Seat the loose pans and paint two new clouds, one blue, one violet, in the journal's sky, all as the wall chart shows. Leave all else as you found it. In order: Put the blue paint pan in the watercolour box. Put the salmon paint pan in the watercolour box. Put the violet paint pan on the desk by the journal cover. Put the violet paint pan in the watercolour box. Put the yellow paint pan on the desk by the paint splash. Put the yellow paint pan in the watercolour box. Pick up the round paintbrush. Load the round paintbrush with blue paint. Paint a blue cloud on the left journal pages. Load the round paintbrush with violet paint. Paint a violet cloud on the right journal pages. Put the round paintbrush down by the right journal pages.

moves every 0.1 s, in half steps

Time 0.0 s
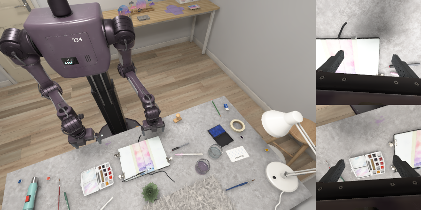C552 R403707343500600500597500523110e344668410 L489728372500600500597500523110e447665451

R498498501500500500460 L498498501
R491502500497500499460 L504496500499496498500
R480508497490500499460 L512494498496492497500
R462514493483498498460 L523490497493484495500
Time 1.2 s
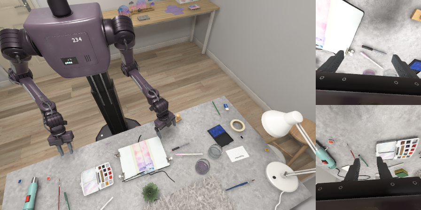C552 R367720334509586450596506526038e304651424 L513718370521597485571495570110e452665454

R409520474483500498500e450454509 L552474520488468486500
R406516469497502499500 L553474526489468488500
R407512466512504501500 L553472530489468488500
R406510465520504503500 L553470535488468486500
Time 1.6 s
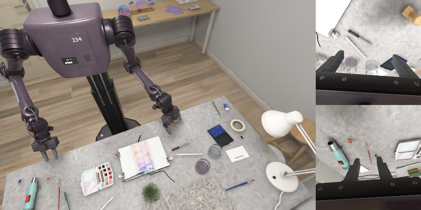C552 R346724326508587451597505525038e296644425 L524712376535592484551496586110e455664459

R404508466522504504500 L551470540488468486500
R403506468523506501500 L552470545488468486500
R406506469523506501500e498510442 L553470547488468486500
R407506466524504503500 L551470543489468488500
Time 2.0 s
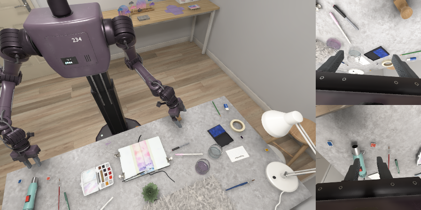C552 R325726318505594466598502522038e296647416 L536706385548587486528500596110e457661465

R406506465524504503500 L547472541491470487500
R407506466522504504500 L540478533492476489500
R408506468522504504500 L529484525493484492500
R411518471524506503500 L516490516497490495500
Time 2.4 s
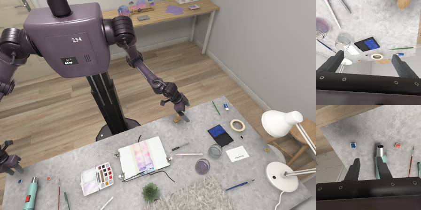C552 R304728310502598483598501518038e295646398 L543701391556582490512504599110e459659468

R419538471524506503500
R440558482520504503500
R468570495515504503500
R488566502511502503500
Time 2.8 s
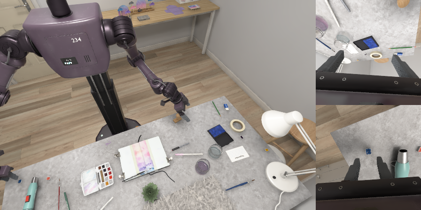C552 R293742306501600497599499515038e300645380 L543701391557582490511504599110e461659469

R497550504508500502500
R500528504504500503500
R502510504
hold
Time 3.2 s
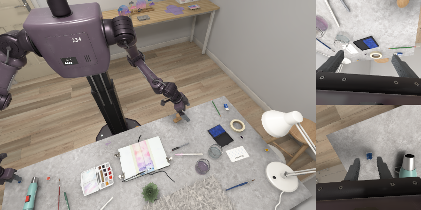C552 R293747307500600500599500515038e304646375 L543701392556582490511504599110e461659469

hold
hold
hold
R502498504 L504500503
L505500504
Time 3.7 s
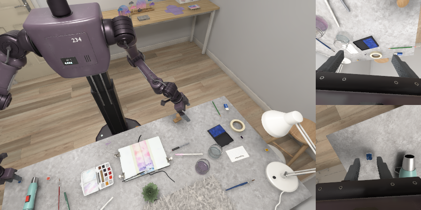C552 R293747307500600500599500515038e304646375 L544701392556582490511504599110e461659469

R502496504
hold
hold
R501500502500502500492
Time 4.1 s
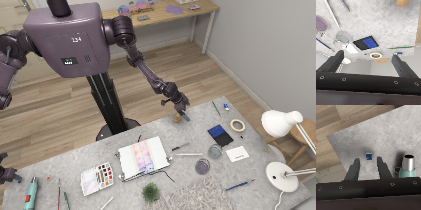C552 R293747307500600500599500515038e304646376 L544701392556582490511504599110e460659469

R503508501
R503518501
R504524500
R503526501501502502500
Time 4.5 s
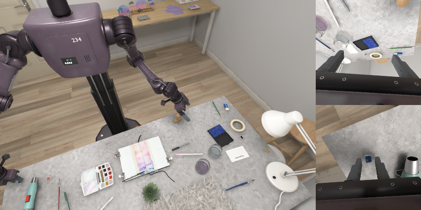C552 R293752307500600500599500514030e307647373 L544701392556582490511504599110e460659469

R500520500
R501514502
hold
hold
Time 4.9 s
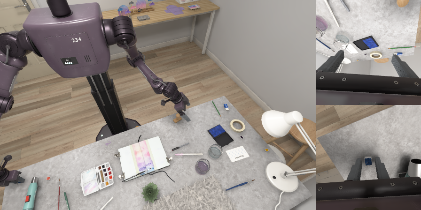C552 R293755307500600501599500514030e309647371 L544701392556582490511504599110e460659469

R501498502498500501482
hold
hold
hold
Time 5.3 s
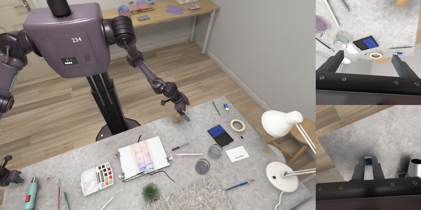C552 R293755306499600500599501514016e309647371 L544701392556582490511504599110e460659469

hold
hold
R499496503500500500495
hold
R501498502
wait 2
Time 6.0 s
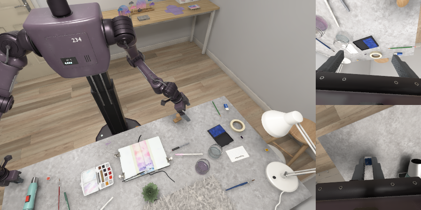C552 R293755306499600500599501514016e309647371 L544701392556582490511504599110e460659469

R501482502
R501462502
R500440504
R500424504
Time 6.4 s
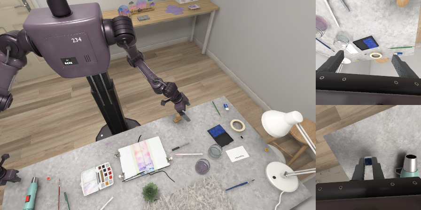C552 R293747306499600500599501513016e305646375 L544701392556582490511504599110e460659469

R502416504
R502420504
R501436502
R501456502
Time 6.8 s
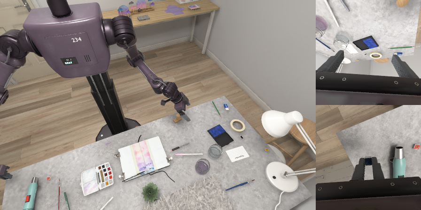C552 R293731307499600500599501514016e299644379 L544701392556582490511504599110e460659469

R501478502
hold
hold
hold
B500500501
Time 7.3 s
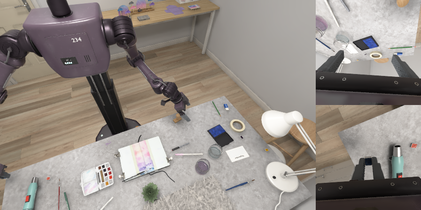C552 R293728306499600500599501513016e299643379 L544701392556582490511504599110e460659469

B499503507
B498507519
B496513533
B495517545
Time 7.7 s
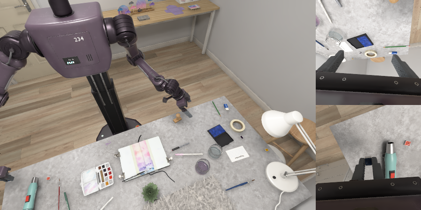C552 R303729302500600500598500519016e305643375 L548701401557582494506504600110e461659474

B493521556
B492524564
B491526569
B491527571
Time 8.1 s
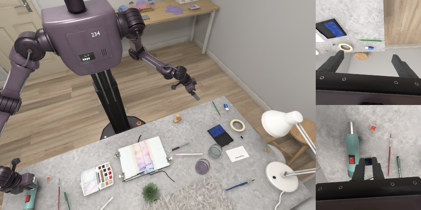C552 R340728293499600500593501537016e327643364 L562701437557582505487504599110e461659491

B491527572
B491526569
B491524563
B493521555
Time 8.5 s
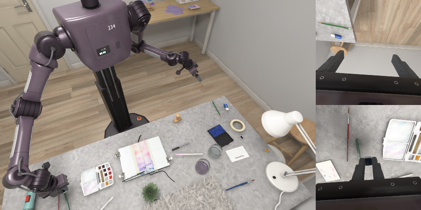C552 R382728291499600500583501556016e354643358 L568701479555582516466504594110e458659510

R496498502 B495517546
B496513534
B497508521
L497498499500500500500
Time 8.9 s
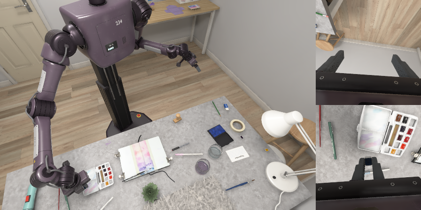C552 R403728293499600500576501565016e368643357 L568702501553582522456504590110e455659520

hold
hold
hold
hold
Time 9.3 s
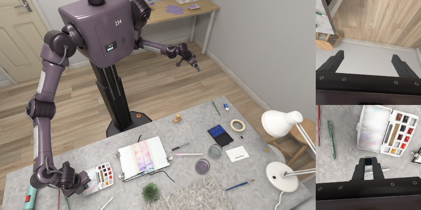C552 R403728293499600500576500565016e368643357 L567701500553582522456504590110e455659519

hold
R507504510496504500500
R516516512492508502500
R527526517488514502500
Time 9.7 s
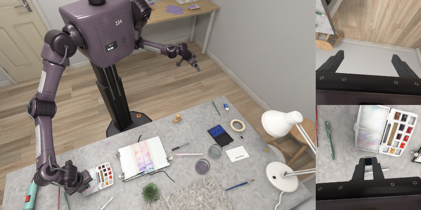C552 R405730294499600497578503563016e368644359 L567701500553582522456504590110e455659519

R536534521481520503500
R543542529478522505500
R546544530477522503500
R537546526481522503500
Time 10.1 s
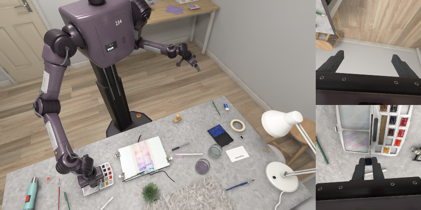C552 R414739299494598483587514548016e367650367 L567701500552582522456504590110e455659520

R526548518488518502500
R515542510491512500500
R505530504496508500500
R499516503
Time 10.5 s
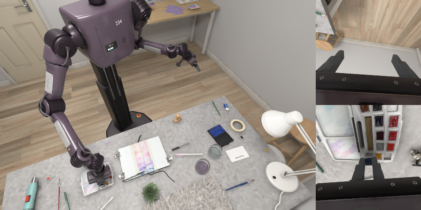C552 R418749302490597477591518537016e370653369 L568701500552582522456504590110e455659520

hold
hold
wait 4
R498498501
hold
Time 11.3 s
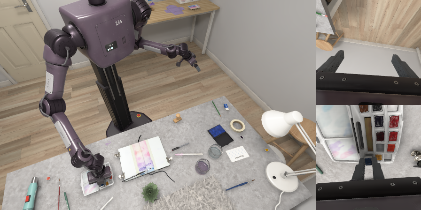C552 R417749301490597477591518537016e370653369 L568701500552582522456504590110e455659520

hold
hold
R500504500500502500500
R500508500
R500508500
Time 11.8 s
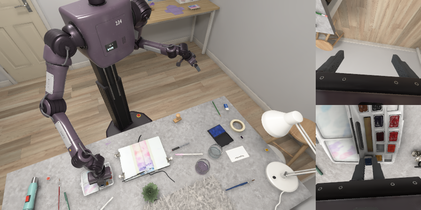C552 R417750301490597477592518536016e371654369 L568701500553582522456504590110e455659520

R498504501
R500500504
R499500507502500499500
R500502504512500493500
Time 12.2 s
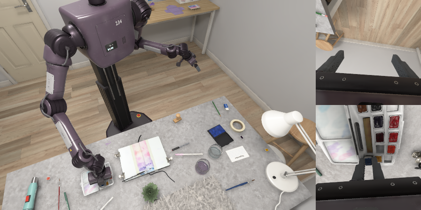C552 R417751302491597478592517536016e371654369 L568701500553582522456504590110e455659520

R499502503524500489500
R498502501530500488500
R500502500528500489500
R501502502517500493500
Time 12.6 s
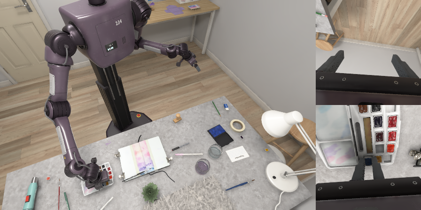C552 R417752301499600498592502538016e379653364 L568701500552582522456504590110e455659520

R499504503505500497510
R499502503500500500506
hold
hold
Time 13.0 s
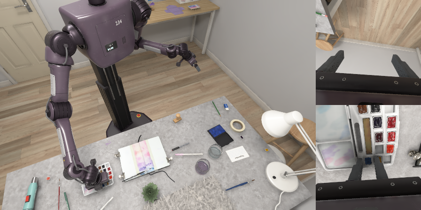C552 R418753302500600500592500538026e381653362 L567701501553582522456504590110e455659520

hold
hold
hold
hold
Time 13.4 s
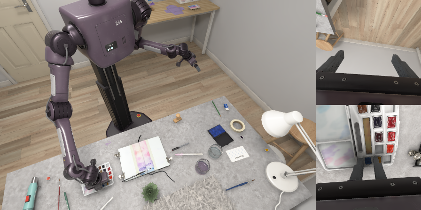C552 R418753301500600500592500538022e381653363 L568701500552582522456504590110e455659520

R499482503500498500500
R499462503500494500500
R498440501499490498500
R495422503500486500516
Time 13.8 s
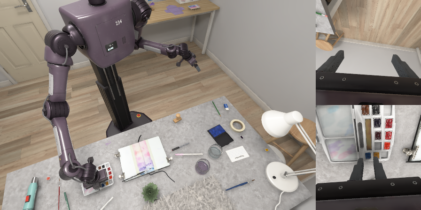C552 R417743301500600500590500544022e377652363 L568701500553582522456504590110e455659520

R478414505500478500500
R458420507500472500500
R430444509502470499500
R409472513502468499500
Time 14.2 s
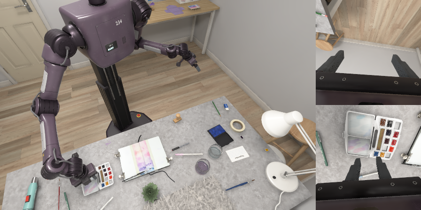C552 R406729303501600500579500562038e367648364 L568701500552582522456504590110e455659520

R398490514501468502500e421454506
R397498515501470502500e424448507
R398498514500470500500e435456515
R400498513500468500500e443462522
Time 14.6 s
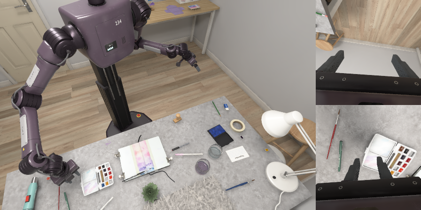C552 R383728305500600500562500579038e350638367 L567701500553582522456504590110e455659520

R400498513500470500500
R400498513500470500500
R398498514500470500500
R398498514500470500500
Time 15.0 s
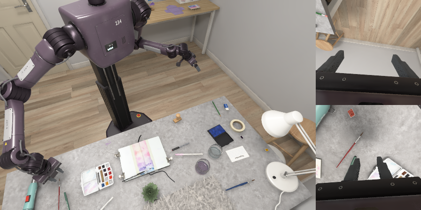C552 R360728308500600500541500591038e340630371 L567701500553582522456504590110e455659520

R398498514500470500500
R401502515500470500500e478480519
R407520514498468501500e491494512
R418540513498468501500
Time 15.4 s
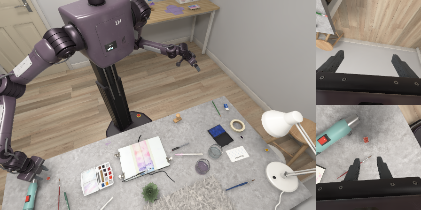C552 R339732310501600500518500598038e335625374 L567701500553582522456504590110e455659520

R447560508500472500500
R475572504500478500500
R494560501498486501500
R501540502499492503500
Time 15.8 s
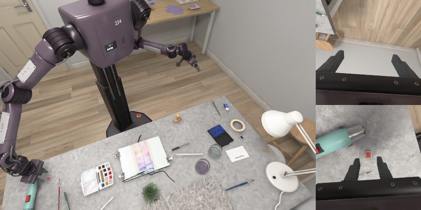C552 R334745311501600500504500600038e341630370 L567701500553582522456504590110e455659519

R502518504
R499504503
hold
hold
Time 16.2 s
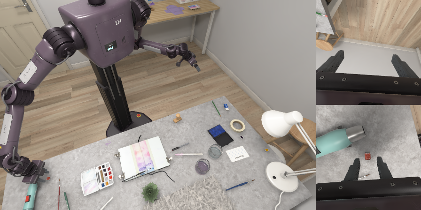C552 R334747311500600500503500600038e343632369 L567701500553582522456504590110e455659519

R500508500499504498492
R500518500499506498500
R501524502498506501500
R501524502498506501500
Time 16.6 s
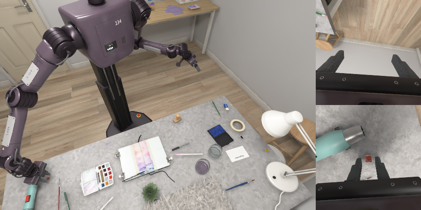C552 R334752311500600500507500600030e346635368 L567701500553582522456504590110e455659520

R499520503
R500512500
R501506502
hold
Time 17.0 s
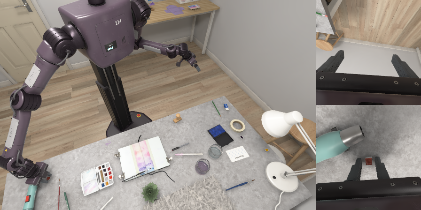C552 R334754310501600499508501600030e350637366 L567701500553582522456504590110e455659519

hold
R499498503500500500482
hold
hold
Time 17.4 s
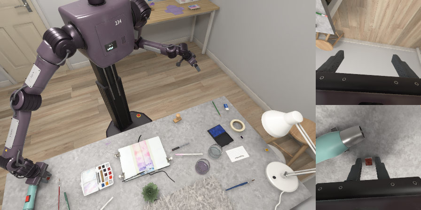C552 R334755310501600499508500600027e350637366 L567701500553582522456504590110e455659519

hold
hold
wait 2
R500496504500500500495
hold
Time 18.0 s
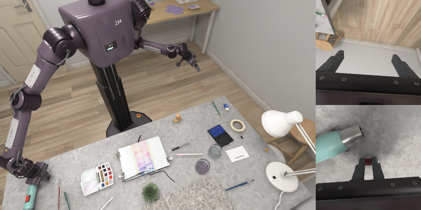C552 R334754311501600500508500600016e350637366 L567701500553582522456504590110e455659519

R499498503
hold
hold
hold
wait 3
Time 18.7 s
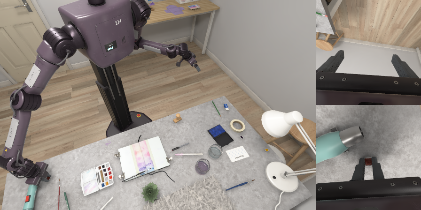C552 R334754311501600500508500600016e350637366 L567701500553582522456504590110e455659519

R500498504
hold
hold
hold
R501480502500504500500
